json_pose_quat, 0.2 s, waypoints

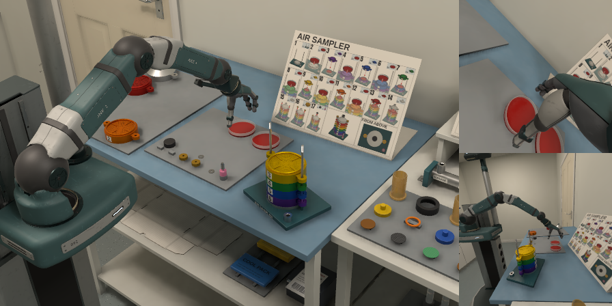R 44 734 62, 0 0 -100, 0 100 0, 96, tips 15 -11 123, 21 105 124, 4 105 125. Base. Camera 1098 -623 1085, -52 64 -56, 80 60 -6
{"arm": {"position": [0.044, 0.734, 0.062], "rotation": [0.002, -0.002, -1.000, 0.000], "gripper": 0.096, "thumb": [0.015, -0.011, 0.123], "index": [0.021, 0.105, 0.124], "middle": [0.004, 0.105, 0.125]}, "base": [0.000, 0.000, 0.000]}

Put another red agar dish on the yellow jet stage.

{"arm": {"position": [0.045, 0.735, 0.049], "rotation": [-0.002, -0.010, -1.000, 0.002], "thumb": [0.015, -0.012, 0.123], "index": [0.021, 0.106, 0.124]}}
